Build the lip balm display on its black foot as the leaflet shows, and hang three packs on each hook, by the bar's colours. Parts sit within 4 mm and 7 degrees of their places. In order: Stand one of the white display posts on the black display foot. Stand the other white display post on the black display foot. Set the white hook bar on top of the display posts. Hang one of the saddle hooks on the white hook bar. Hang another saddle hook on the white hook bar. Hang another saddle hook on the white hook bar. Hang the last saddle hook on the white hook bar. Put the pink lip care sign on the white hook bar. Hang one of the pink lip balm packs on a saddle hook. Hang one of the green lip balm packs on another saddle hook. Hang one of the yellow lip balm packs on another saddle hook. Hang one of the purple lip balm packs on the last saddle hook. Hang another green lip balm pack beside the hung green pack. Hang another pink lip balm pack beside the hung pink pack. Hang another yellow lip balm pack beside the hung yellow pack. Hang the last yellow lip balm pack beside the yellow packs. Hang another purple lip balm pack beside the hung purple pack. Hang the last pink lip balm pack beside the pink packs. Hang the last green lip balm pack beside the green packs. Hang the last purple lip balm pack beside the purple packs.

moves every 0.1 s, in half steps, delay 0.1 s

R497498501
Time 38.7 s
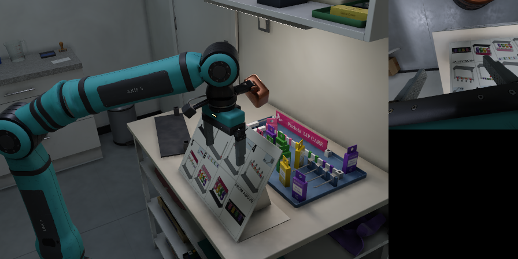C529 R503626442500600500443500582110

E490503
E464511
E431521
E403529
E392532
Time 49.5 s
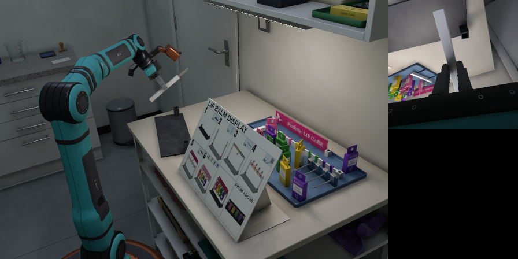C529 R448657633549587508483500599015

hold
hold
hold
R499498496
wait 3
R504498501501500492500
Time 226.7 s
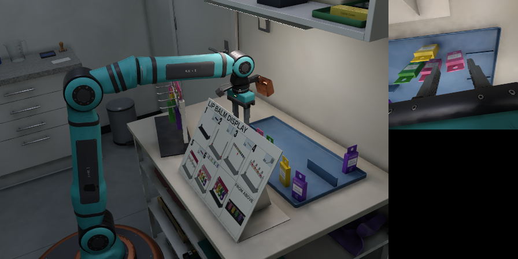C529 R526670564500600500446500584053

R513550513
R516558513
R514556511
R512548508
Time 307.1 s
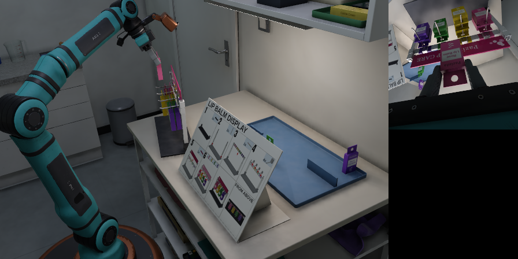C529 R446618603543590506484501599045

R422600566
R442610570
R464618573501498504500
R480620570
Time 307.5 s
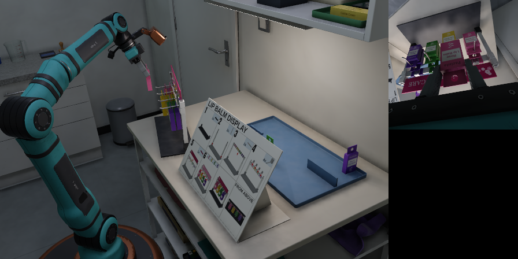C529 R434634613543590506484501599045

R491616565
R496608560
R498590546
R502570533
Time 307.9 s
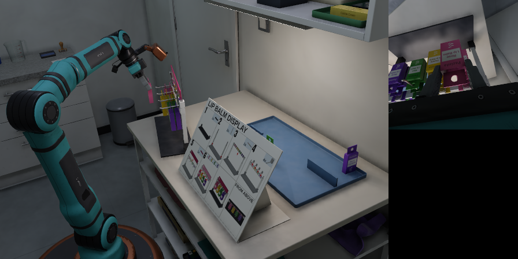C529 R432653625541591507483500599045

R501542516
hold
hold
hold
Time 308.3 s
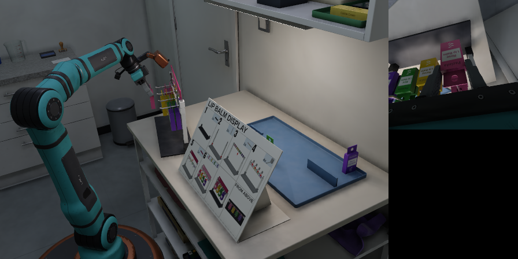C529 R432661628541591507483500599045

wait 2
R512496500
R524494502
R542498505
R550502507
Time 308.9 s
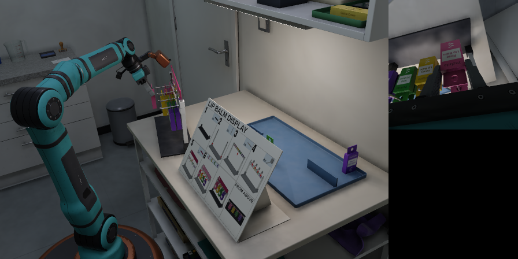C529 R435660628541591507483500599045

R550506507
R542506505
R526504502
hold
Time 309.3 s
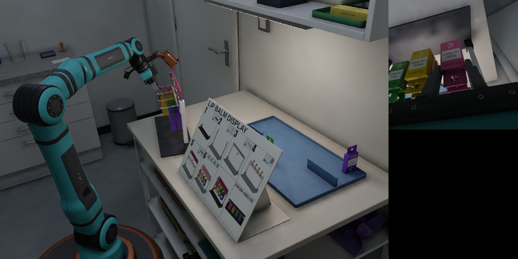C529 R443662630541591507483500599045

R502498498500500498500
hold
hold
hold
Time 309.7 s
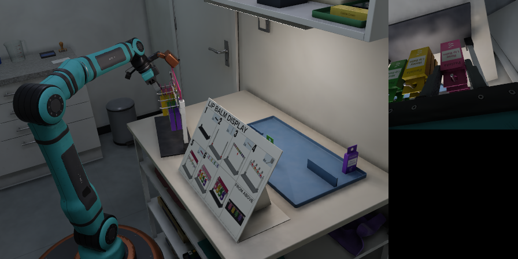C529 R444662630541591507483500599045

R500498498500500500508
hold
hold
R498498498
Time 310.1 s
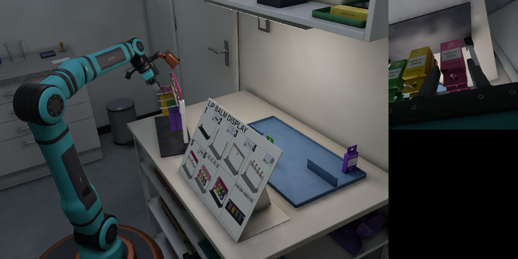C529 R444662630541591507483500599053

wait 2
R481498495
R463496492
R453484490500500502500
R459466493500498502500
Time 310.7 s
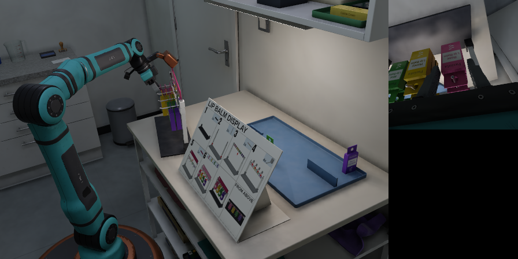C529 R441662630541591507483500599053

R476434498497496506500
R495402503496494510500
R518380501496494511500
R536374495495492513500
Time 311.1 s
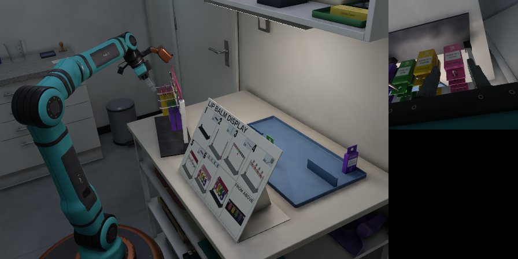C529 R436653629539592507481501598053

R556386475495492513500
R575406453493490513500
R592432431495490511500
R600454417496492509500
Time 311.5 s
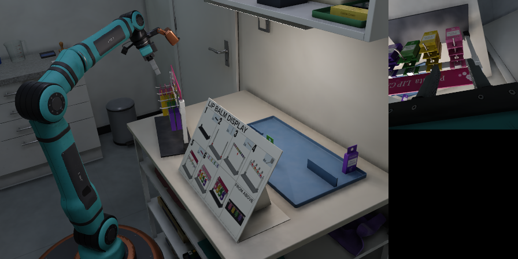C529 R445634627531595506476502597053

R602472409496492509500
R603484406495494509500
R604492405495494509500
R604498404498494508500
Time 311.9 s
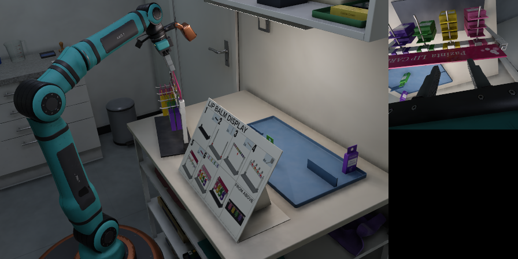C529 R462628613525597505471503596053

R603500404496494507500
R602500403496494507500
R602502403496494507500
R603504402497494508500
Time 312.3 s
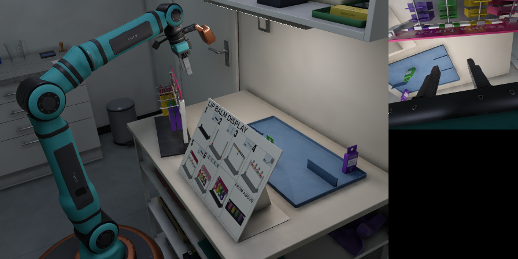C529 R479628597519598504468502595053

R602512402497494508500
R601518403497494508500
R600528405495494507500
R596534406495494507500
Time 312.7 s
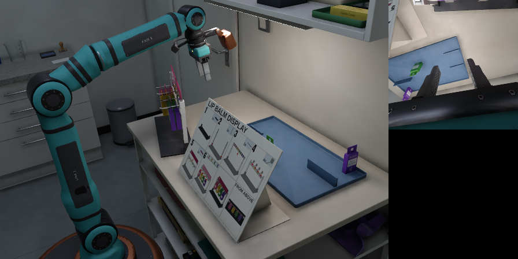C529 R496630581514599504464502593053

R594544408495494507500
R593552410497494507500
R591560412497494507500
R587566413497494507500
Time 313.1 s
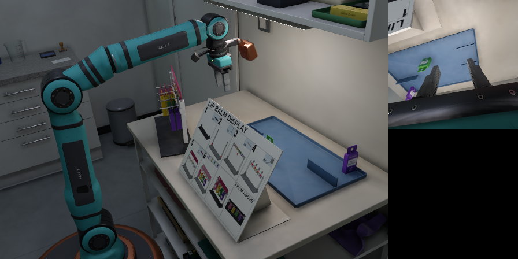C529 R513636566510600502461502592053

R582574418497494507500
R579578422498496505500
R576580425497496505500
R573580428497496505500
